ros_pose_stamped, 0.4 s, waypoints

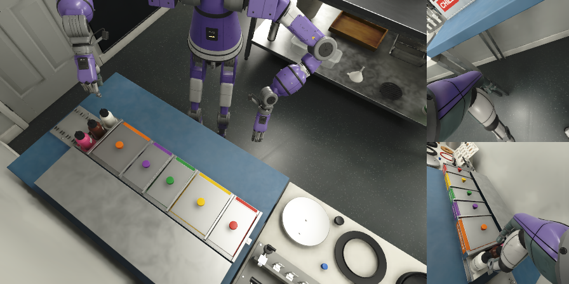R 420 -372 1112, 0 0 -100, 97 25 0, 25, tips 15 19 124, 15 74 126, 7 44 74, -10 40 66. L 273 279 750, -25 0 -97, -97 1 25, 96, tips 15 12 123, 21 -106 124, 4 -106 125, -13 -107 122. Base. Camera 961 127 1894, -45 -4 -89, -16 99 3
right_pose: {position: {x: 0.4198, y: -0.3725, z: 1.1117}, orientation: {x: 0.612, y: 0.791, z: 0.000, w: 0.002}}
right_gripper: {position: 0.0246}
right_thumb: {thumb_x: 0.0152, thumb_y: 0.0194, thumb_z: 0.1245}
right_index: {index_x: 0.0155, index_y: 0.0741, index_z: 0.1256}
right_middle: {middle_x: 0.0065, middle_y: 0.0438, middle_z: 0.0744}
right_ring: {ring_x: -0.0098, ring_y: 0.0404, ring_z: 0.0661}
left_pose: {position: {x: 0.2732, y: 0.2789, z: 0.7503}, orientation: {x: 0.700, y: -0.704, z: -0.087, w: 0.088}}
left_gripper: {position: 0.0960}
left_thumb: {thumb_x: 0.0151, thumb_y: 0.0120, thumb_z: 0.1231}
left_index: {index_x: 0.0211, index_y: -0.1057, index_z: 0.1242}
left_middle: {middle_x: 0.0040, middle_y: -0.1062, middle_z: 0.1253}
left_ring: {ring_x: -0.0125, ring_y: -0.1069, ring_z: 0.1215}
base: {forward: 0.0000, left: 0.0000, turn_left: 0.000}

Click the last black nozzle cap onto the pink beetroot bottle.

finished: true
